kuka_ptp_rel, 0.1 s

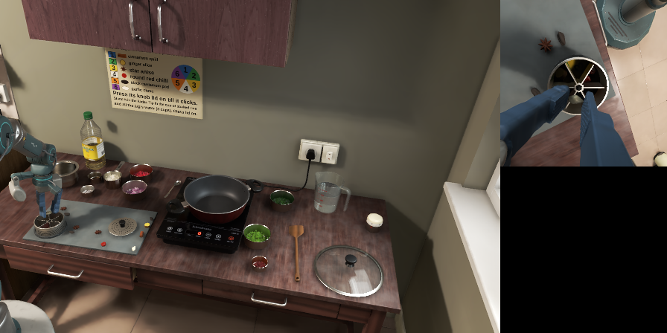R joints 10 41 93 9 51 -41, 598 -73 84, -7 13 -99, -42 89 15, 23. Torso joints 118. Base. Camera -802 -441 1142, 81 -24 -54, -25 -97 5

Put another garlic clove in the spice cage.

PTP_REL {A1 -0.47, A2 0.52, A3 -0.49, A4 0.10, A5 -0.19, A6 1.00}
GRIP(29.5)
